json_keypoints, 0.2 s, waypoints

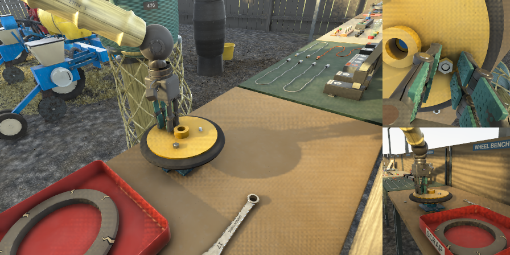R 642 -125 109, 0 0 -100, -85 -53 0, 24. Base. Camera 1199 -282 462, -77 32 -55, 42 90 -7
{"arm": {"points": [642.4, -125.5, 228.7, 661.1, -113.8, 108.7, 623.4, -137.2, 108.8]}, "base": [0.0, 0.0, 0.000]}

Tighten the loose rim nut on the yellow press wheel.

{"arm": {"points": [642.9, -125.8, 229.5, 654.6, -107.1, 109.5, 630.8, -144.5, 109.5]}}
